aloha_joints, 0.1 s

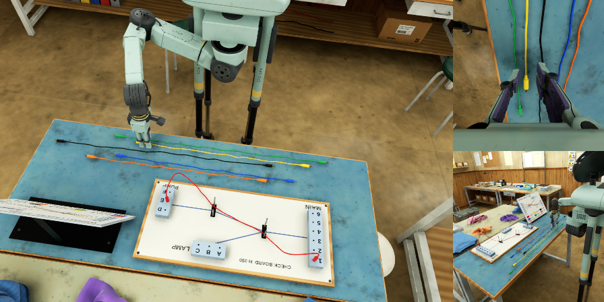R joints 104 104 -85 122 -75 87 -72, 528 -266 840, -1 0 -100, 100 0 -1, 31. Torso joints 589. Base. Camera 1247 90 1860, -58 -3 -82, -14 99 5
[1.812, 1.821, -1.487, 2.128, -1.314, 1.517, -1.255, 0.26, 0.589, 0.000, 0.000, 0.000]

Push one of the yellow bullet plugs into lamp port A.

[1.810, 1.794, -1.526, 2.147, -1.352, 1.486, -1.241, 0.16, 0.589, 0.000, 0.000, 0.000]
